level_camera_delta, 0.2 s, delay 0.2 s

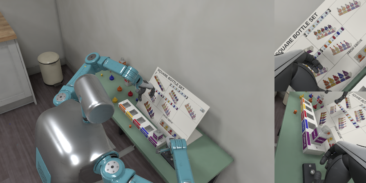R 226 1050 718, 0 100 0, 7 0 100, 11, tips 18 28 106, 17 65 108, 6 43 74. L 107 925 1001, 1 100 -1, -85 0 -52, 59, tips 15 -10 124, 21 -83 125, 4 -84 125. Base. Camera 1092, 4 66 75, 100 -6 0

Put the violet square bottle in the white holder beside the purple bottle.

R500500500500500500501t500500500i500499500m500500501 L464502596501504501501t500500500i500500500m500500500 B500500500
